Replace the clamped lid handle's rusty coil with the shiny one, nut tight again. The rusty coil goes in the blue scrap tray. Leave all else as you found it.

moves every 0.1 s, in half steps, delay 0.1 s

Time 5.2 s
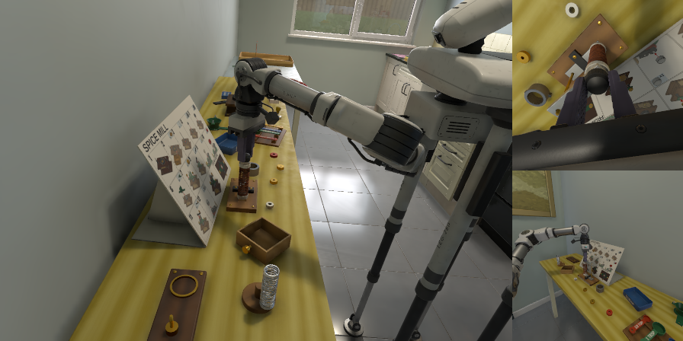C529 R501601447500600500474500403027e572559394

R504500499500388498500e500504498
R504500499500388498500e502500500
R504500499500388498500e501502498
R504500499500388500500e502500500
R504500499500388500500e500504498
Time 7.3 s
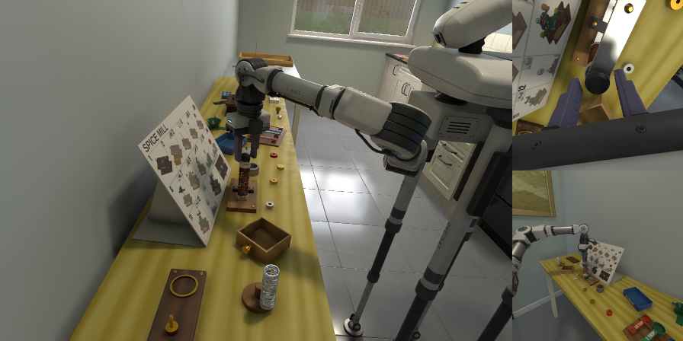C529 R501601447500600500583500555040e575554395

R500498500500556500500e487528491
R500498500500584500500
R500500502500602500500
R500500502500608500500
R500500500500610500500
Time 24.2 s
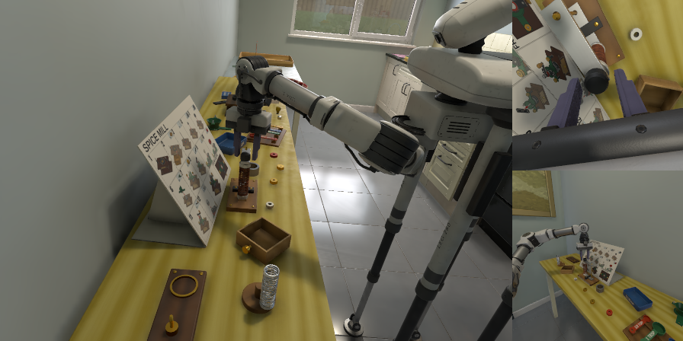C529 R501599447500600500586500449041e569565392

R500500500500612500500e494510500
R500500500500612500500
R500500500500612500500e502492501
R500502500500612500500
R500500500500612500500e502492501
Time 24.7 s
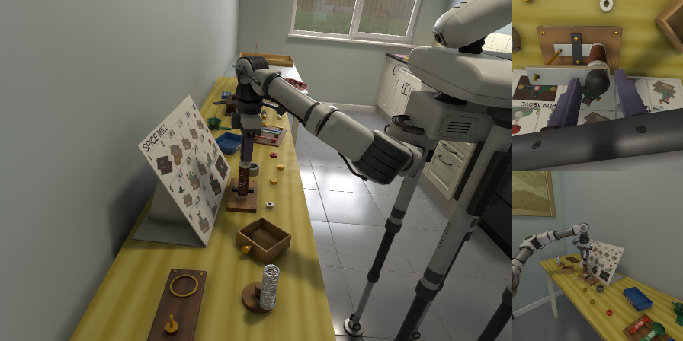C529 R501600447500600500500500400041e568567392

R500500500500612500500
R500498500500612500500e500496502
R500502500500612498500e502496501
R500500500500612500500
R500500500500612500500e502498500
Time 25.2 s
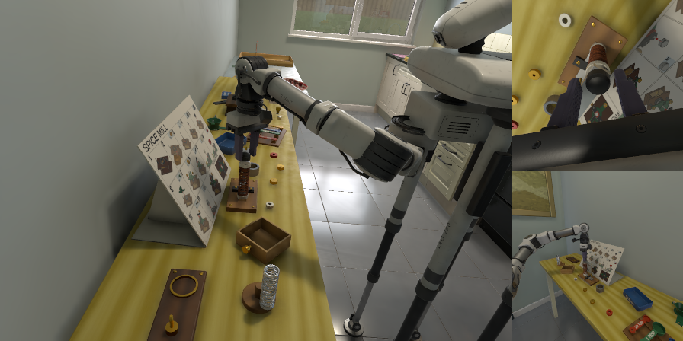C529 R501600447500600499414500449041e568568392

R500500500500612500500
R500498500500612500500e502492501
R500502500500612500500e502498500
R500500500500612500500e500498500
R500500500500612498500e500498500
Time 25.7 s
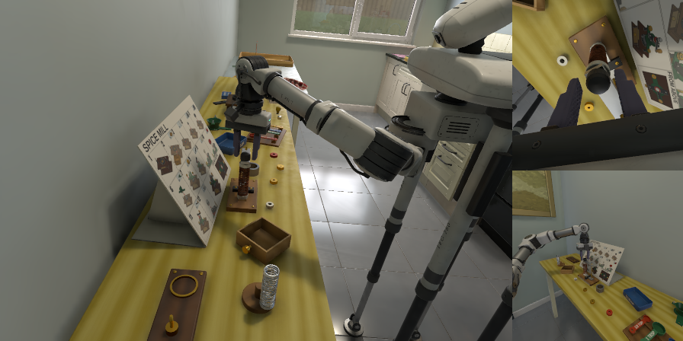C529 R501600447499600500418500557041e568567392

R500500500500612500500
R500500500500612500500e502498500
R500500500500612500500
R500500500500612500500e494514500
R500504500500602500500e498508499
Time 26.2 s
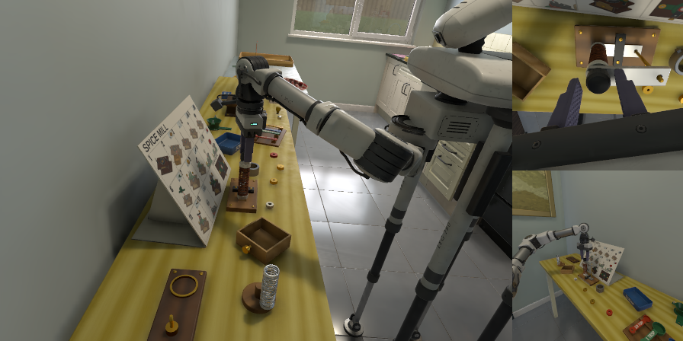C529 R502600447499600500508500600041e568569392

R500504500500586500500e502492501
R500502500500558500500
R500500500500526500500
hold
hold
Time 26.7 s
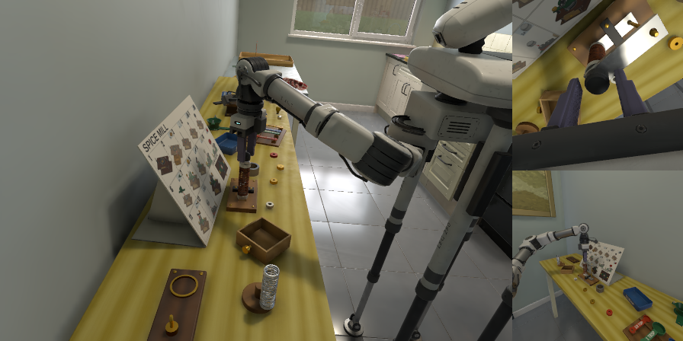C529 R501600447499600500550500587041e568569392

R500500500500500500460
hold
hold
hold
hold
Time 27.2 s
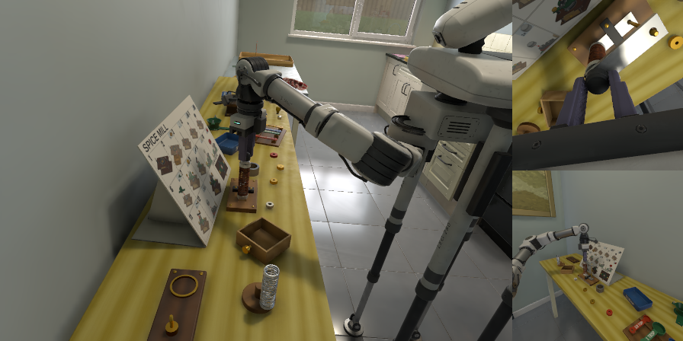C529 R501600447499600500550500587027e568569392

hold
R500500500500484500500
R500500500500458500500
R500500500500428500500
R500500500500404500500
R500500500500392500500e516462506
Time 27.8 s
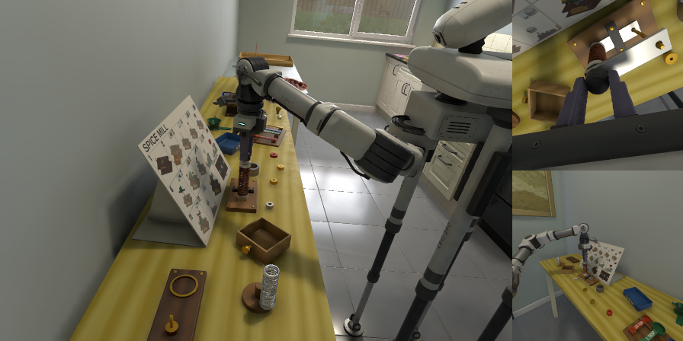C529 R501600447499600500504500600027e570565392

R500500498500388500500
R500500498500388500500
R500500498500388500500e505486505
R500500498500388500500e504494501
R501500498500388500500e498502500
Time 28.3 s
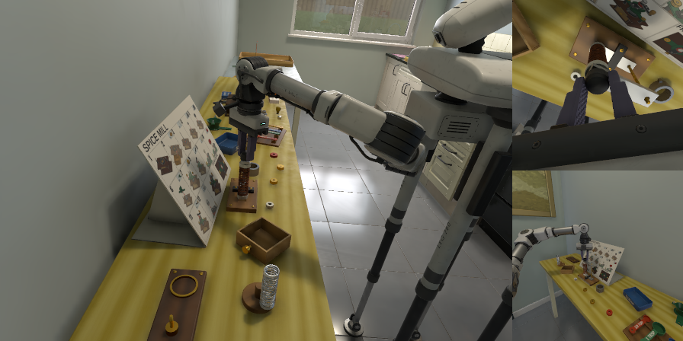C529 R501600448500600500416500554027e572558394

R501500498500386500500e500498500
R501500498500386500500e498504499
R501500496500388500500e502498500
R501500498500388500500e500504498
R503500497500388500500e502498500
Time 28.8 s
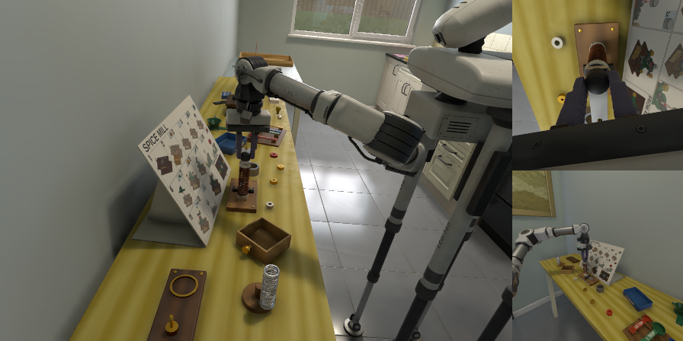C529 R501600448500600500406500465027e572558394

R503500497500388500500e500504498
R503500497500388500500e504498499
R503500497500386500500e500504498
R503500497500386500500e504498499
R503500497500388498500e500504498
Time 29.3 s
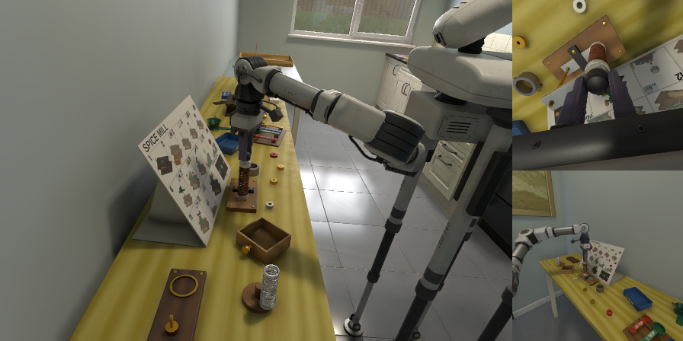C529 R501600447500600500494500400027e572558394

R504500499500388498500e500506498
R504500499500388500500e499506496
R504500499500388500500e501502498
R504500499500388500500e501502498
R504500499500388500500e503502497
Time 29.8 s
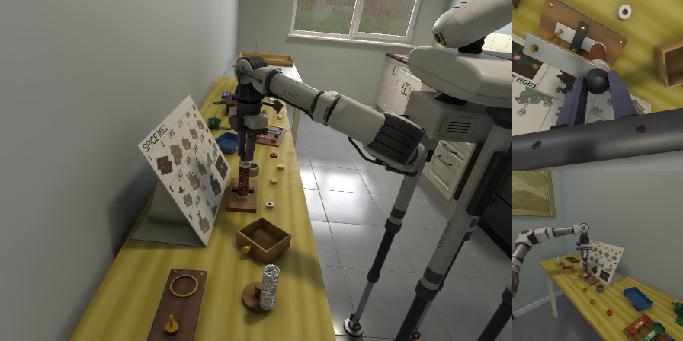C529 R501600447500600500583500444027e572559394

R504500499500388500500e500500500
R502500500500388500500
R502500500500388500500e504492501
R502500500500396500500e500498500
R502500500500414500500
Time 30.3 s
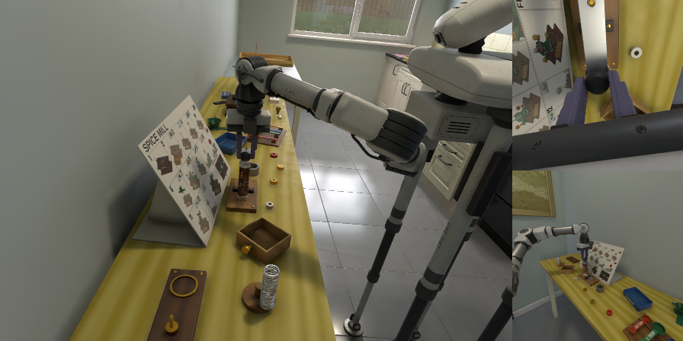C529 R501600447500600500595500532027e573557394

R502500500500442500500
R500500500500472500500
hold
hold
R500500500500500500513
